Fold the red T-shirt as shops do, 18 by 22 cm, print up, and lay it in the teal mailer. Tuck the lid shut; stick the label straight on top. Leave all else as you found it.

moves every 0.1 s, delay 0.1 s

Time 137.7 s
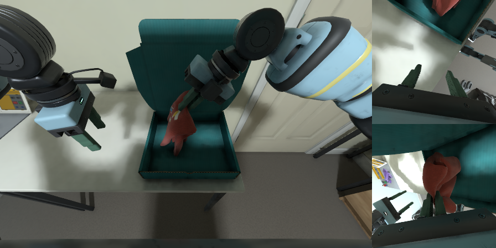C549 R498562314438579499579562500007e600543288 L443571296500600500527500404062e374530265 E500549

R510517501500500503500
R512516500500500503500
R513515500
R513513500500500502500
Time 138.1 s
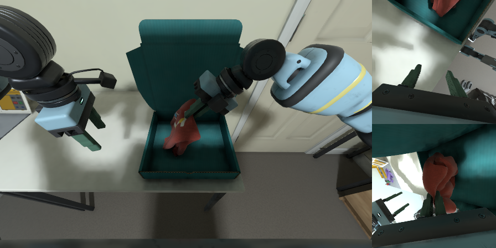C549 R502569315434575499575566501007e606549285 L443571296500600500527500404062e374530265 E500549

R512511499500500502500
R509508499
R505505500
R502502500
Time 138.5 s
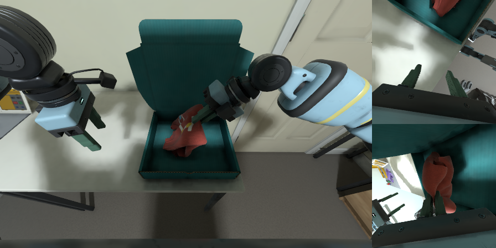C549 R507574315432573500573568500007e611553281 L443571296500600500527500404062e374530265 E500549

hold
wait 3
R501501500
R502502500
R505504500
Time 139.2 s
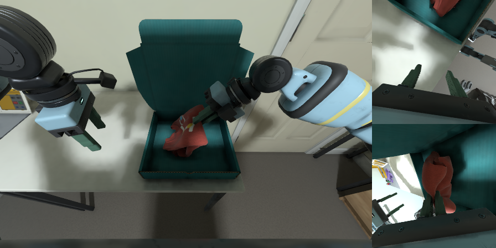C549 R508575315432573499573568501007e612553281 L443571296500600500527500404062e374530265 E500549

R507506500
R509508500
R511510500500500499500
R512511500
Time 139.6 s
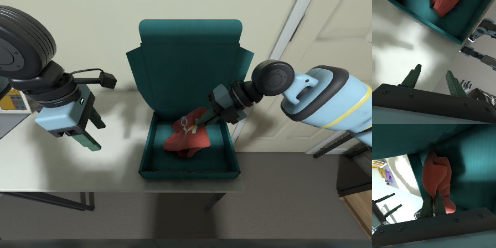C549 R510577315432573499573568500007e614555279 L443571296500600500527500404062e374530265 E500549

R511512500500500499500
R510511500500500498500
R509511500500500497500
R509511500500500496500
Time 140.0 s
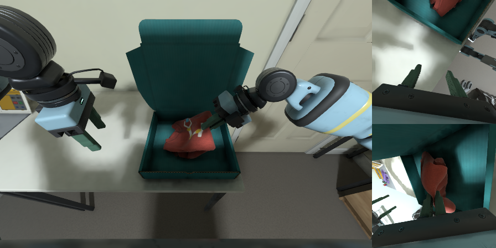C549 R515582315434575500575566500007e617556276 L443571296500600500527500404062e374530265 E500549

R509512500500500495500
R508511500500500495500
R508511500500500495500
R507511500500500494500e500495501
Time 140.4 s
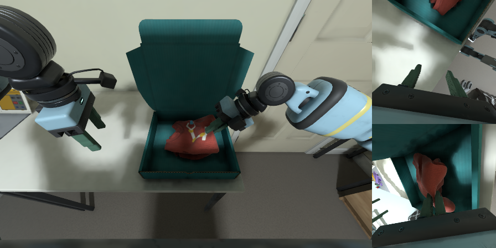C549 R519587315439579500579561500007e618557275 L443571296500600500527500404062e374530265 E500549

R506510500500500494500
R504509500500500494500
R503509500500500494500
R502509501500500494500
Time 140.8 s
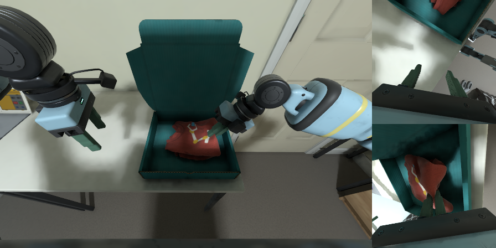C549 R522592315446584500584554500007e617556276 L443571296500600500527500404062e374530265 E500549

R501509500500500494500
R500508500500500494500
R500507500500500494500
R500507500501500495500
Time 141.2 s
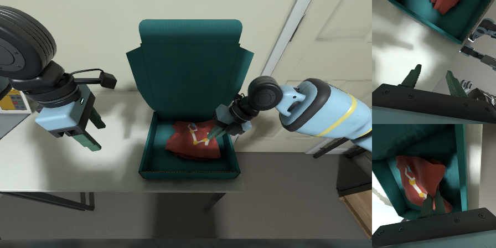C549 R522596315454589499589546500007e615555278 L443571296500600500527500404062e374530265 E500549

R500507500501500495500
R500506500500500496500
R499504500500500497500
R499502500500500498500
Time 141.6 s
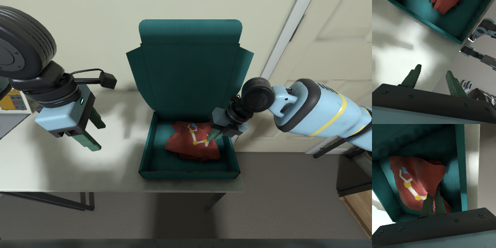C549 R522598315460592500592540501007e612555280 L443571296500600500527500404062e374530265 E500549

R499501500500500498500
hold
hold
hold
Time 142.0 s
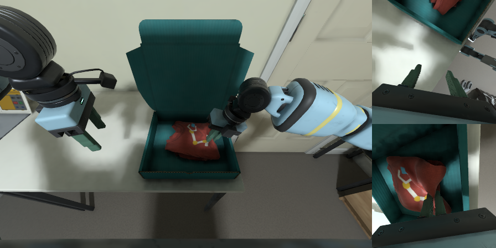C549 R522599315463593500593537501007e611555281 L443571296500600500527500404062e374530265 E500549

R500499500
R500498500500499501500 L499500500
R499495500500499502500 L498500500500501500500
R499492500500500502500 L498500500
R498488500500500503500 L497499499500501500500
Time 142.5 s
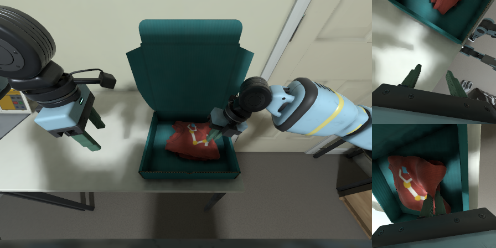C549 R522598315461592500592539501007e612554281 L443571296500600500526500403062e374530264 E500549

R497486500499500503500 L496499499500501500503
R496483500499500504500 L495499499500502500500
R495481500500500505500 L494500500500502500505
R495480500500500505500 L494500499500502500500
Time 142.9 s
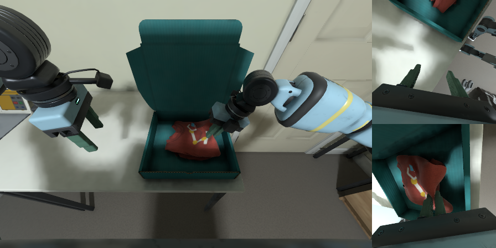C549 R520592315457590499590543501007e612553280 L441571296500600500524500403065e373530263 E500549

R494479500500500504500e501491501 L494499499500502500500
R492480500500500503500 L494499499500502500500
R491480499 L494499500500503500504
R491480499500500501500 L494499500
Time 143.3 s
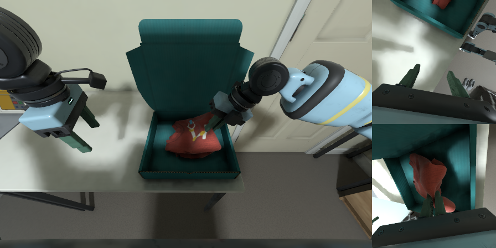C549 R518583315452588499588548501007e612550281 L439570296500600500521500402067e371531261 E500549

R490481500500500502500 L494499499500502500503
R488482500 L494499499500502500500
R487481500500500501500 L493500499500502500500
R487481500500500501500 L493500499500502501500
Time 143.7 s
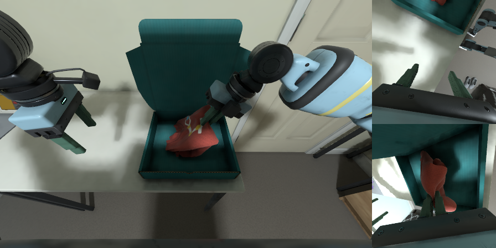C549 R513575314450587499587550501007e609547283 L436570295500600500518500402074e369531259 E500549

R487482499500500501500 L494499499500503501504
R487482499500500502500 L494499500500503500500
R487482499 L494499500500502500503
R487482499e488487506 L494499499499502500500
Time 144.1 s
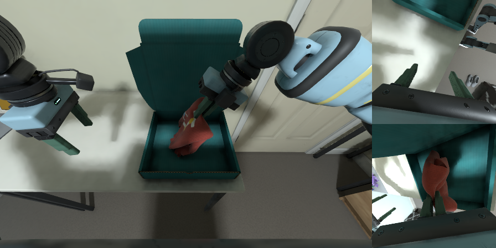C549 R508567314448586499586552501007e604543286 L433569295500600501514501401078e368532257 E500549

R487481499 L494499499499502500500
R487480499 L493499499500502500500
R486479499 L493499499500502500504
R486480499 L494499499500502500500
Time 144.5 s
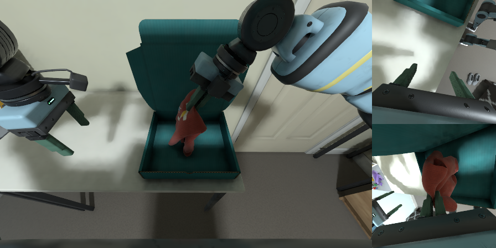C549 R502559314448585499585552501007e599538289 L430569295500600500511500401081e367532255 E500549

R486482499 L494500500500502500500
R485486499 L494500500500503500500
R484490498 L494499499500503500505
R483495498500500501500 L494499499500502500500
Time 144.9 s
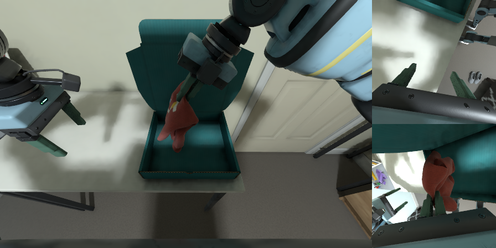C549 R496551313448585499585552501007e592533291 L428569295500600500507500400085e365533253 E500549

R482498499 L494499499500502500500
R481499499 L494499499500502500500
R481500499e486493503 L494499499500502500503
R482500499e485494503 L495500500
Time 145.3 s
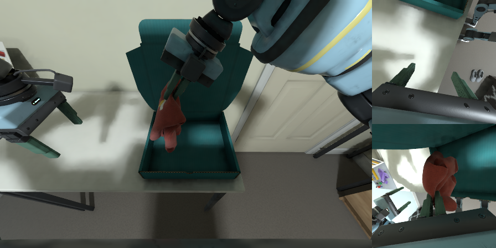C549 R488549312448585499585553501007e585532293 L425568294500600500504500400090e364533251 E500549

R484500500e486498503 L496499500500501500500
R488500500 L497499500500501500500
R490500500 L497500499500501500500
R493499500 L498500500500501500500
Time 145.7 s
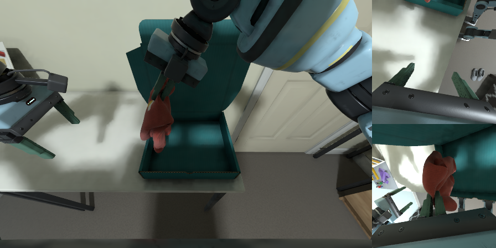C549 R481550312448585499585552501007e580530294 L423568294500600500502500400093e363533249 E500549

R496500500 L499500500
R499500500
hold
hold
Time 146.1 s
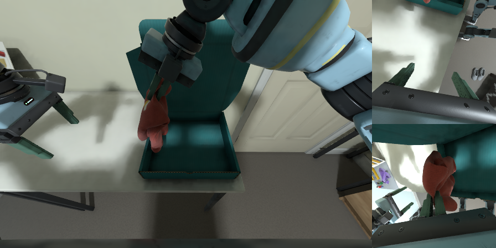C549 R479550312447585499585553501007e578530295 L423568294500600500501500400093e363534249 E500549

hold
hold
hold
hold
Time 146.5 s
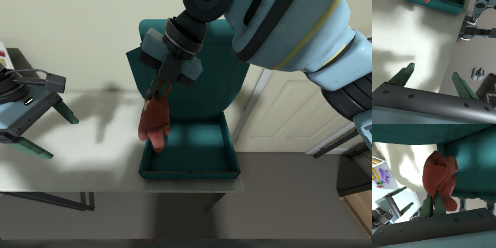C549 R479550312447585499585553501007e578530295 L423568294500600500501500400093e363534249 E500549

hold
hold
hold
hold
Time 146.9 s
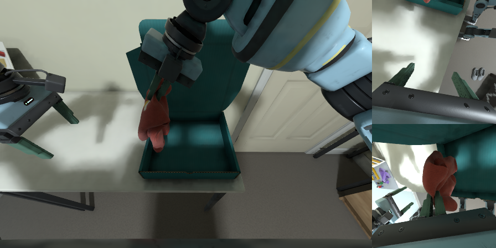C549 R479550312447585499585553501007e578530295 L423568294500600500501500400093e363534249 E500549

hold
hold
hold
hold
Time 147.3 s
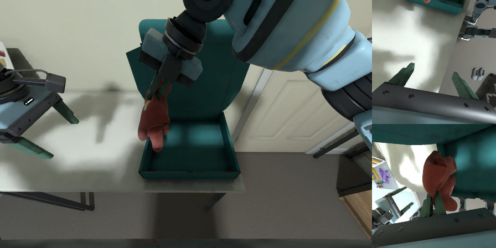C549 R479550312447585499585553501007e578530295 L423568294500600500501500400093e363534249 E500549

hold
hold
hold
hold
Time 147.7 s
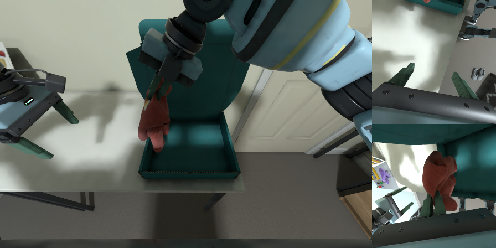C549 R479550312447585499585553501007e578530295 L423568294500600500501500400093e363534249 E500549

R499500500
R498501500
R497502500
R496502500
R495503500
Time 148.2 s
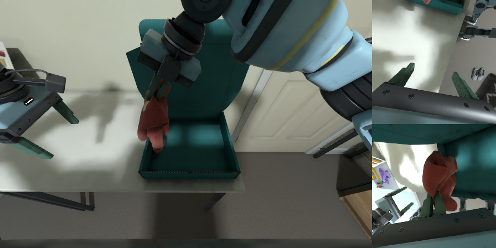C549 R478550312447585499585553501007e577530295 L423568294500600500501500400093e363534249 E500549

R494505500
R493506500
R493507500501500500500
R494508500
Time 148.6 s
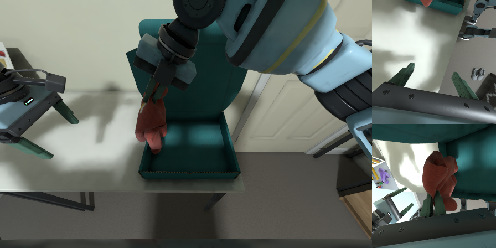C549 R476552312448585499585552501007e575531295 L423568294500600500501500400093e363534249 E500549

R494508499
R496509500
R498511500
R501514500500501502500
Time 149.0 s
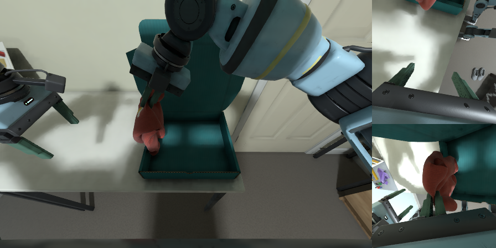C549 R473556312448585500585552501007e574533296 L423568294500600500501500400093e363534249 E500549

R503516500500501503500
R506515500500500503500
R508513500500500503500e515509498
R510509500500500504500
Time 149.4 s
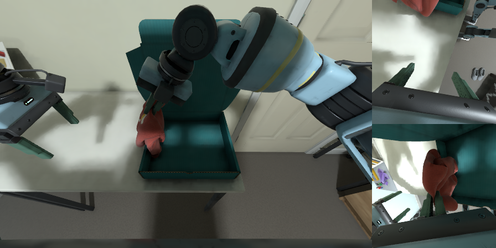C549 R474562312445583500583555501007e577538295 L423568294500600500501500400093e363534249 E500549

R511506500500500505500
R513504500500500505500
R515502500500500505500
R517502500500500505500
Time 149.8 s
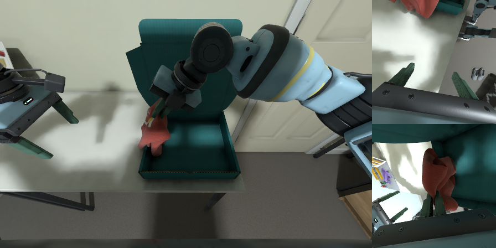C549 R479565312440580500580560501007e585542294 L423568294500600500501500400093e363534249 E500549

R518503500500500505500
R517503500500499505500
R516503500500499505500
R516505500499500504500
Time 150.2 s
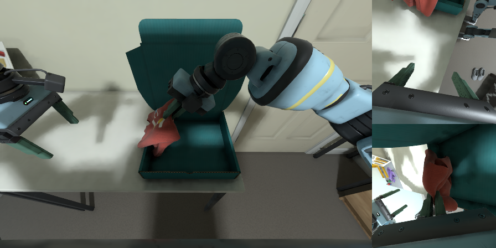C549 R487566312434575500575566501007e594547291 L423568294500600500501500400093e363534249 E500549

R515505500499500504500
R515506500500500503500
R515507499500500503500
R514507500500500503500
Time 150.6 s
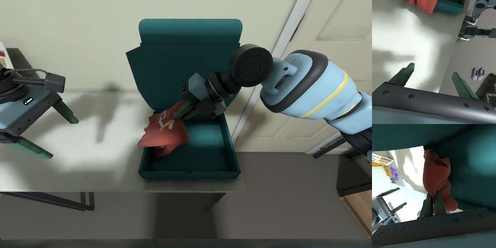C549 R494568312430571499571570501007e602552287 L423568294500600500501500400093e363534249 E500549

R514507500500500503500e516505490
R514507500500500503500
R514508500500500503500
R514510500
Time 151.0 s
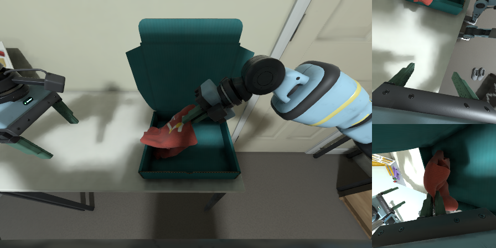C549 R500571312426568500568574501007e609554283 L423568294500600500501500400093e363534249 E500549

R513509500
R507506500
hold
R500500500
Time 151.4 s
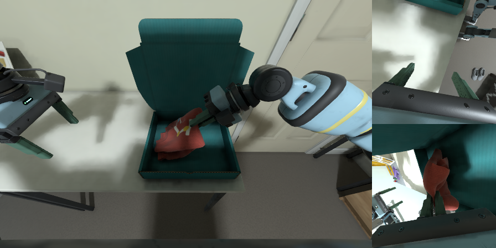C549 R505575312425567500567575501007e613557279 L423568294500600500501500400093e363533249 E500549

hold
hold
R506505500500500499500
R512511500500500498500
R515514500500500498500
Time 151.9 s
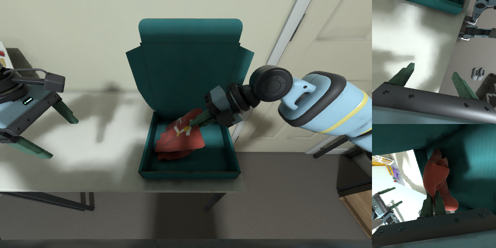C549 R506576312426567500567574501007e614557279 L423568294500600500501500400093e363533249 E500549

R514513500500500498500
R513513500500500498500
R511513500500500497500
R509511499499500497500
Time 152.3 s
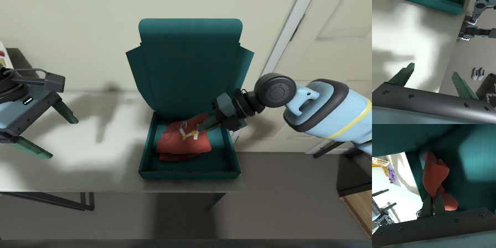C549 R512581312428570500570572501007e617559275 L423568294500600500501500400093e363533249 E500549

R507509500500500497500
R506509500500500496500
R506509500500500494500
R506508500500500494500
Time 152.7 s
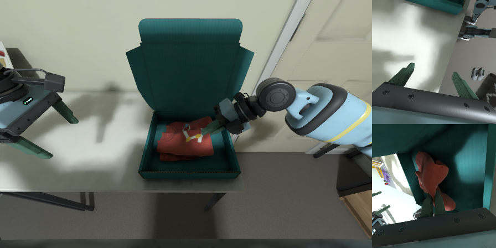C549 R515586312432573499573568500007e618560274 L423568294500600500501500400093e363533249 E500549

R505507500500500494500
R505507500500500494500
R504507500500500494500
R504507500500500494500
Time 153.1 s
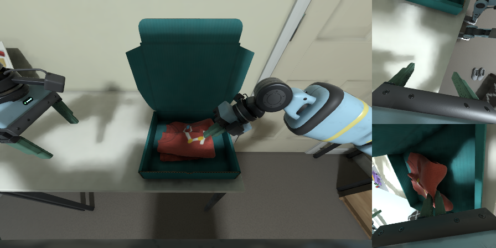C549 R518589312439579499579561500007e618558275 L423568294500600500501500400093e363533249 E500549

R503506500500500494500e497493504
R502506500500500494500
R502507500500500494500
R502507500500500494500
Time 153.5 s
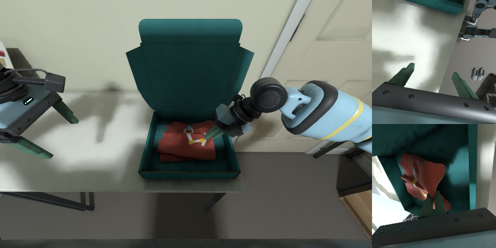C549 R519592312446584500584554500006e616556277 L423568294500600500501500400093e363534249 E500549

R502506500500500494500
R501506500500500495500
R501506500500500495500
R501505500500500495500
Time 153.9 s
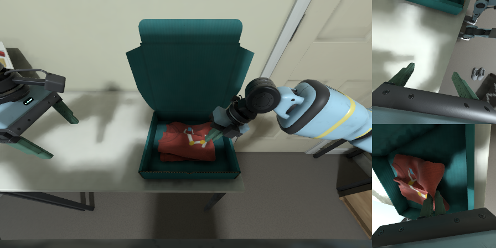C549 R519595312453588500588547500006e614556279 L423568294500600500501500400093e363534249 E500549

R501504500500500496500
R501504500500500496500
R501504500500500497500
R500503500500500497500
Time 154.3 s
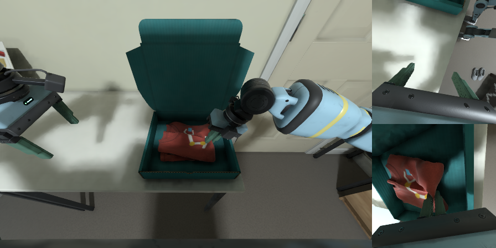C549 R520597312459591499591541500006e612555280 L423568294500600500501500400093e363534249 E500549

R500503500
R500502500500500498500
hold
hold
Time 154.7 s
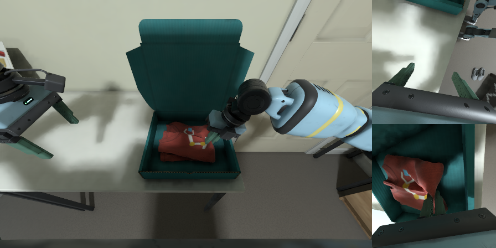C549 R520599312462593499593538500006e611555281 L423568294500600500501500400093e363534249 E500549

R500501500500500499500
hold
R500500500
hold
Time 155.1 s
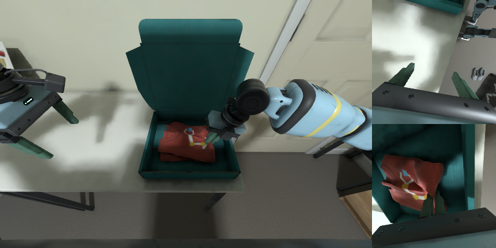C549 R520599312463593499593537500006e610555281 L423568294500600500501500400093e363534249 E500549

hold
L502500501
R501501500 L504501502500500500497
R501502500500500499500 L508502503
R501503500500500498505 L512502505500500500495
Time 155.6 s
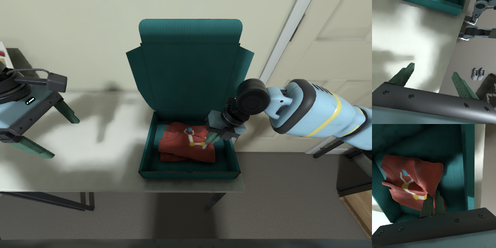C549 R520599312463593500593537500006e611555281 L424568294500600500501500400093e364533250 E500549

R502503500500500498500 L517503507e509496515
R503503500500500497512 L520504509500500500493e512494518
R504503500501499496500 L524505510
R503503500501499496509 L527505511500500500494
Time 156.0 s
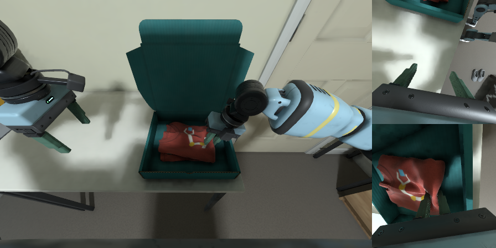C549 R521600312466594499594534500022e610555282 L430570297500600500501500400081e367532256 E500549

R504502500500500496500 L528506512
R504502500500500496508 L528506512501500500494
R505501500500500496500 L528506511
R505500500500500495500 L527506509500500500497
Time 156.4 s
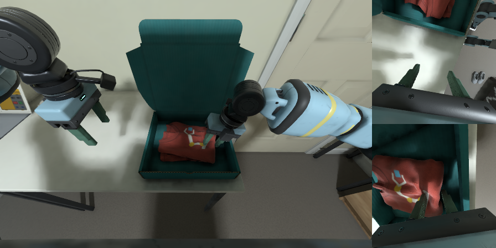C549 R523602312472596500596528501039e609554282 L442572302500600500501500400069e375532267 E500549

R505499500500500494500 L526505509e519497519
R505497500500500494503 L525505509500500500497e520496518
R505495500500500494500 L525504508
R505494500500500495500 L524505507500500500496
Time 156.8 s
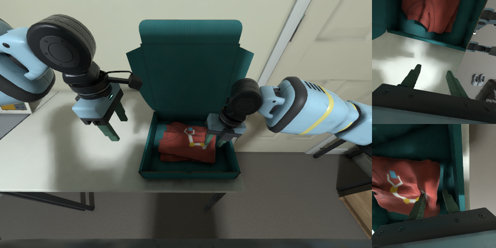C549 R525601312480598500598520501042e607552284 L454575306499600500501500400063e384531275 E500549

R504490500500500498500 L523505508
R504485500500500501500 L522505508501500500497
R505481499500500502500 L521505507
R505479499 L520505506
